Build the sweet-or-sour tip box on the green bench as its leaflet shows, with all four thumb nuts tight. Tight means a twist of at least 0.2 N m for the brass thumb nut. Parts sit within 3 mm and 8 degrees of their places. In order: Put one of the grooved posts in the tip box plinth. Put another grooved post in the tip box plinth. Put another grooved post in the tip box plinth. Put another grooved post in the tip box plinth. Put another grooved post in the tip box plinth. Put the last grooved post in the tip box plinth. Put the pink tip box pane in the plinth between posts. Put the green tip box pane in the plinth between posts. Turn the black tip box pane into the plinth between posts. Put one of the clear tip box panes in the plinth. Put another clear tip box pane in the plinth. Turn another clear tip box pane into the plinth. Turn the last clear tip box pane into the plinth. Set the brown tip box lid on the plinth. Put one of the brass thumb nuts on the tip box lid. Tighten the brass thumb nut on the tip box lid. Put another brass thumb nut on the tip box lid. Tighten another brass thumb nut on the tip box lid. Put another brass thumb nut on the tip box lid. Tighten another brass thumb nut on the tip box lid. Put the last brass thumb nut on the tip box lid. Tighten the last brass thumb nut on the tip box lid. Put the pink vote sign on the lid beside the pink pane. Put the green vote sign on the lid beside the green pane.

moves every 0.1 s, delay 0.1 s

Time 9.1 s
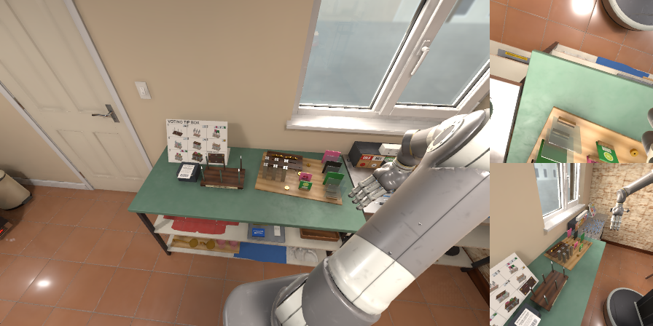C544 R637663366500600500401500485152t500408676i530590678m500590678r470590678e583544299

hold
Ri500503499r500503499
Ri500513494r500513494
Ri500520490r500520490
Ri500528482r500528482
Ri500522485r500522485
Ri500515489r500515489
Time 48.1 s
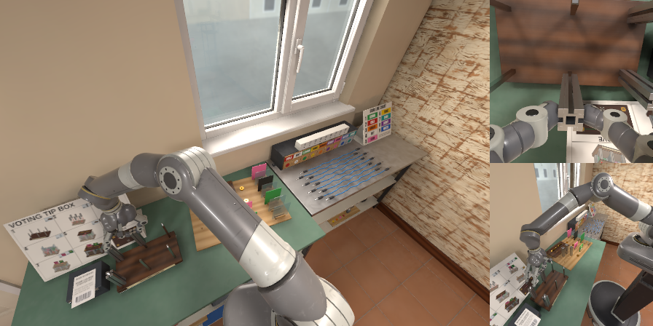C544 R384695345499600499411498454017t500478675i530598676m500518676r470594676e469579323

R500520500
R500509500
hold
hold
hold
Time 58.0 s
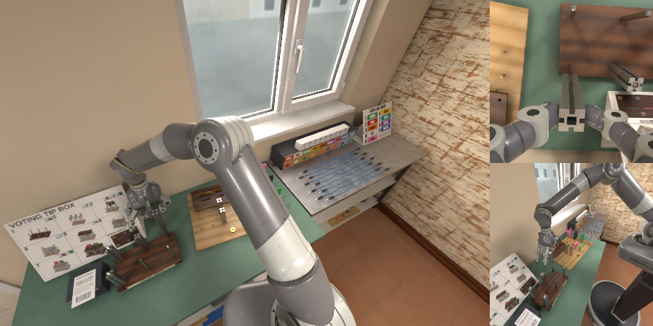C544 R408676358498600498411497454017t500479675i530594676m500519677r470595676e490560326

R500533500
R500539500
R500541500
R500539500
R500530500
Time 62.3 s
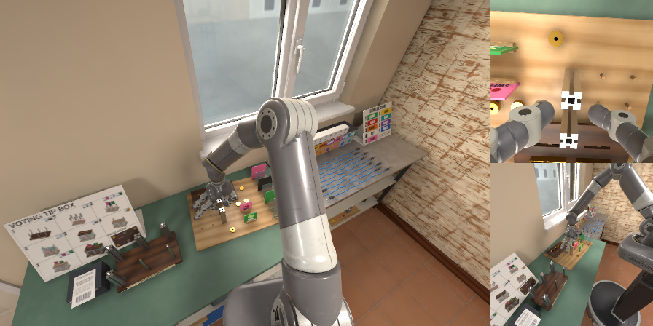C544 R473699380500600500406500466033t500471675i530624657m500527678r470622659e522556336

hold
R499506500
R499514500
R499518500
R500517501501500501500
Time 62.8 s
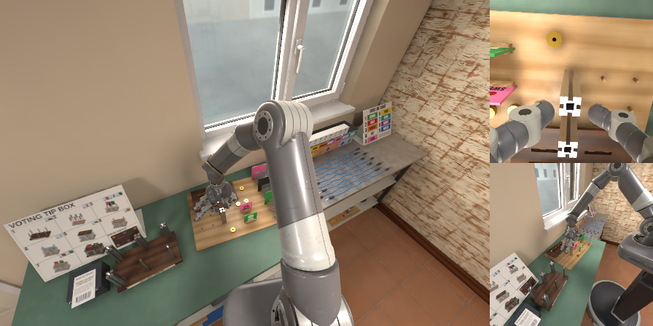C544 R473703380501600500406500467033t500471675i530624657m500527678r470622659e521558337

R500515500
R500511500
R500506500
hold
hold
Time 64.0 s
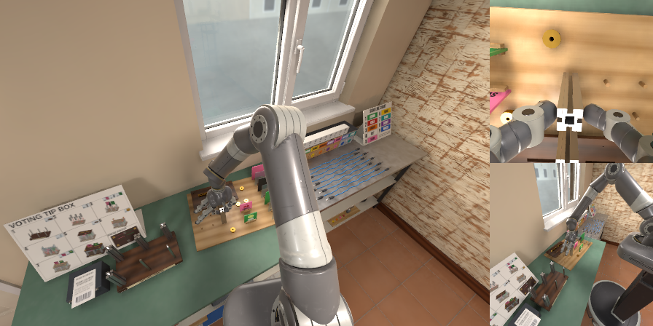C544 R473709380500600500406500467020t500475675i530623658m500519676r470619662e519562340

Rt500505499i500499501m500492498r500504496
Rt500514495i500493506m500478490r500500499
Rt500521491m500467483r500496503
R500496500i500492506m500469484r500494504
R500488500t500522491i500492506m500467484r500495503
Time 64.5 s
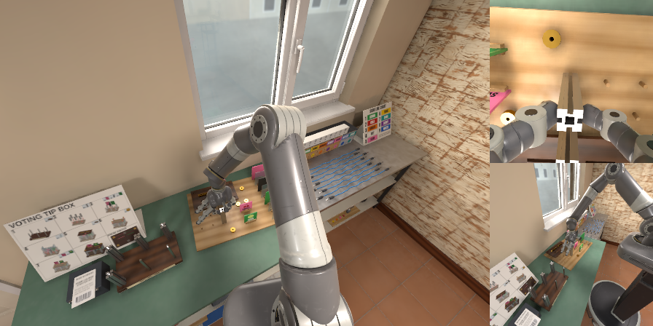C544 R473709380500600500406500467017t500477675i530620661m500518677r470615665e519562340

R500483500i500492506r500497502
R500481500i500492505
R501485500i500492505r500502498
Ri500492505m500467483
R500499500i500492505r500503498
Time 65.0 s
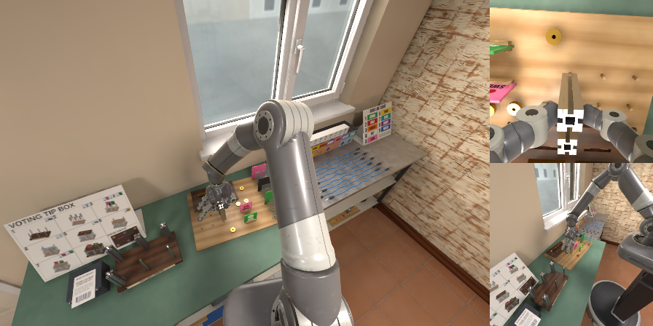C544 R473701380500600501406500466017t500477675i530607670m500518677r470604673e521557337

Ri500492505
hold
R497497497
R491494495
R483491491
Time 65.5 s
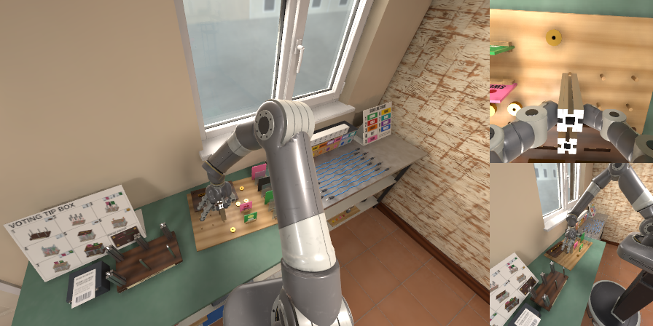C544 R472700379500600500406500466017t500477675i530598676m500518677r470604673e520556336

R474489486i500501499
R466488481
R459487477500499500500
R455485475500498500500i500498500
R453484473500497500500
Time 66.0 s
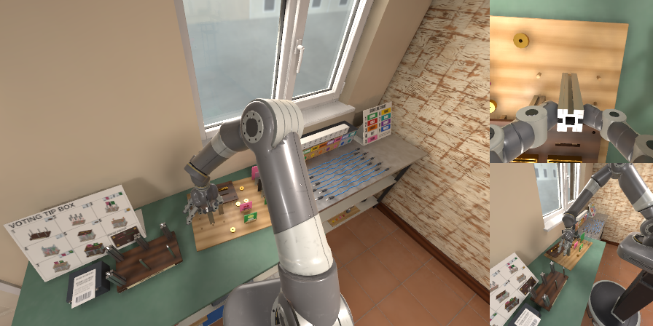C544 R457695371500600500406500466017t500477675i530599675m500518677r470604673e513554332

R454484472500496500500i500497501
R456484470500496501500
R458482468500497501500
R459481467500497501500
R460480466500496501500
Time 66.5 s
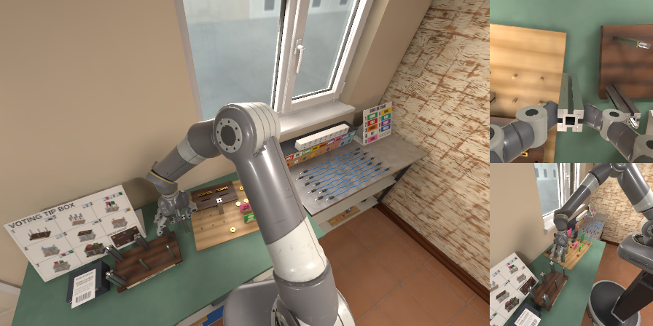C544 R431686355499600501408499460017t500477675i530595676m500518677r470605673e501552324

R462480464499496501500
R463478463499497501500
R465478463500498500500
R467479464500498500500
R470482466
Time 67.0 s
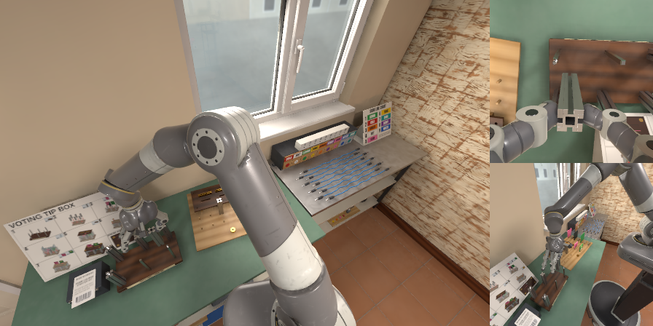C544 R410674335498600500411499455017t500477675i530595676m500518677r470605672e491551316

R475485472
R481490479
R487496485
R493504492
R497510497
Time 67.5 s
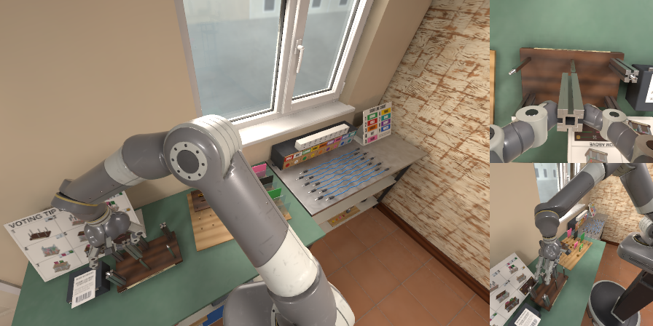C544 R397667321498600500411498454017t500477675i530595676m500518677r470605672e485551310

R500514500
R501512500
R500506500
hold
hold
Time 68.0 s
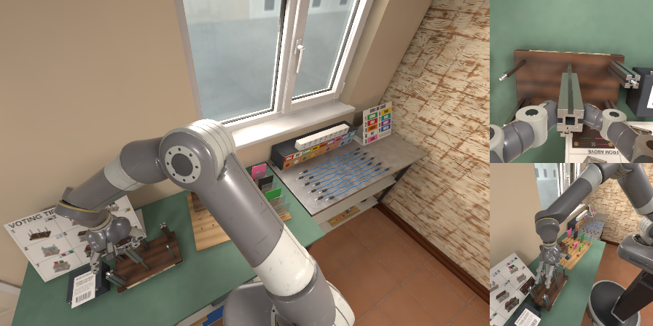C544 R396673320498600500411498454017t500477675i530595676m500518677r470605672e482554311

hold
R500502500
R500506500
R500507500
R500506500
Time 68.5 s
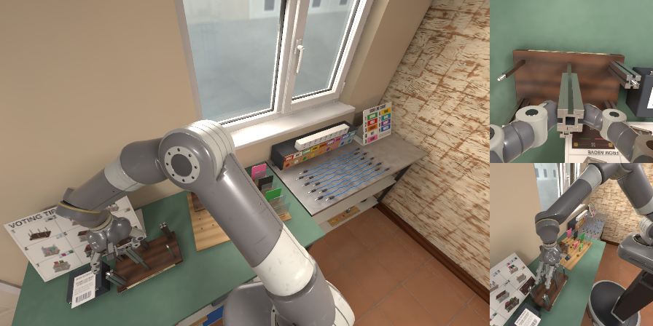C544 R396675321498600500411498454017t500477675i530595676m500518677r470605672e482554311

R501503500
R501501500
hold
hold
R500510500
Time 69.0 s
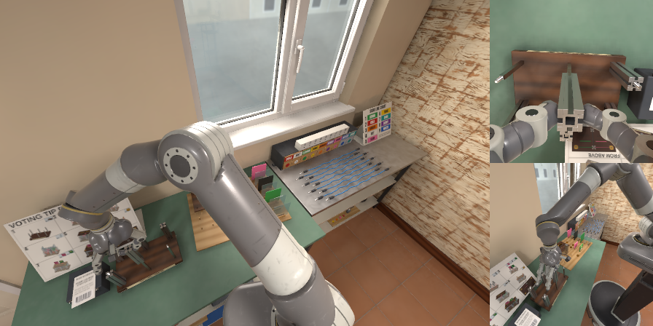C544 R396677321498600500411498454017t500477675i530595676m500518677r470605672e481555312

R500522500
R500534500
R500540500
R501541500e488522511
R501538500500499501500e489521510
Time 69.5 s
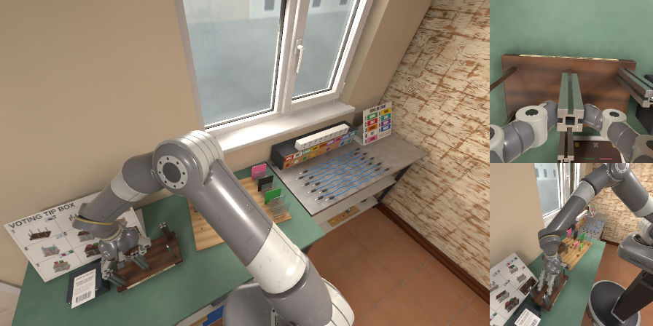C544 R396693320499600500411499454017t500477675i530595676m500518677r470605672e476562314

R501529500
R500519500
R500509500
hold
hold
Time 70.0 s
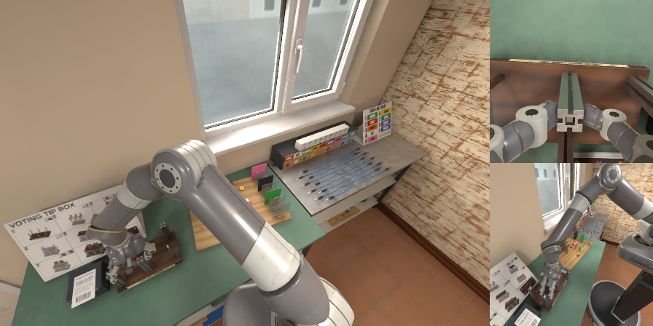C544 R396704321498600500412498453017t500477675i530595676m500518677r470605672e471570318

hold
Rt500511497m500482493r500502499
Rt500501500m500499500r500501500
Rt500498500m500501500
Rt500497500m500502500
Rt500496500m500503500
Rt500495500i500508496m500506500r500506496
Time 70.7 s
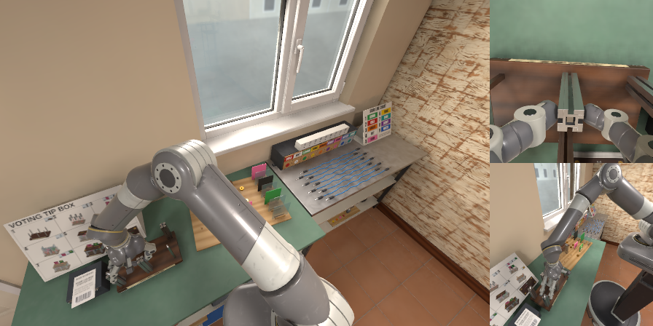C544 R396704321498600500412498453022t500475675i530595676m500520678r470605672e471569318

Ri500516491m500507500r500512491
Rt500498500i500517490r500509493
Ri500516490r500513490
Ri500513491r500512490
R500494500i500510492r500510492
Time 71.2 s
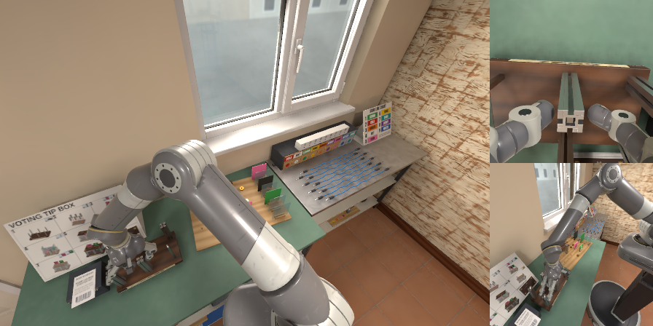C544 R396705321498600500412498453033t500471675i530612666m500527678r470611668e471570318

R500484500i500508494
R500478500r500505496
R501478499
R504482502t500499501r500505496
R508489508r500504496
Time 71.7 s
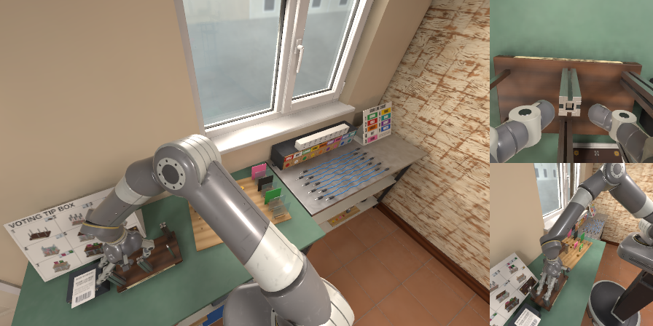C544 R396696321497600500412497453033t500471675i530625657m500528678r470620661e474565316

R515492515500501499500r500503497
R523493522500502499500r500504497
R530493528r500505496
R536493534500502500500r500503497
R540494538500503500500
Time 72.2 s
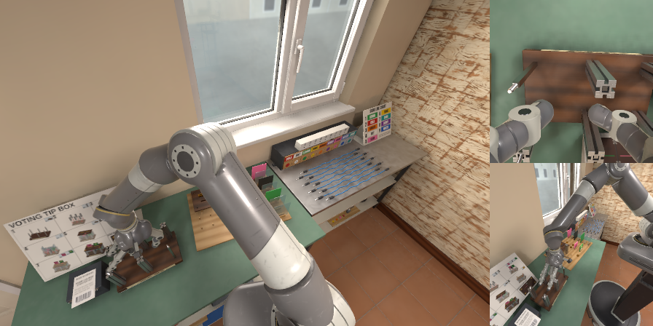C544 R406691330498600500411498455035t500470676i530624657m500528678r470624658e483559319

R540497540500503499500
R540499540r500503497
R540501541499502499500
R540502542500503499500
R539503542500503499500
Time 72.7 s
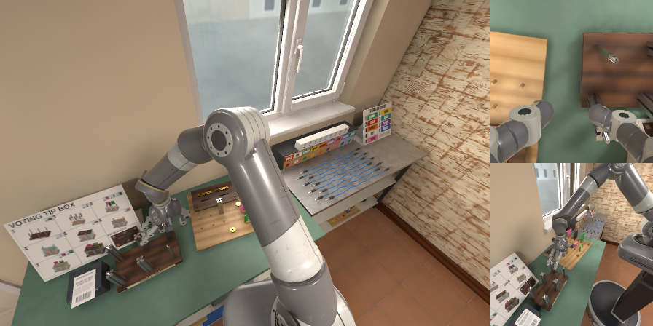C544 R429690352498600500409498459035t500470676i530624657m500528678r470622660e499555326

R539504542500503499500
R539505542500503499500
R539506542500503499500
R538506542500503500500
R536505539501502500500
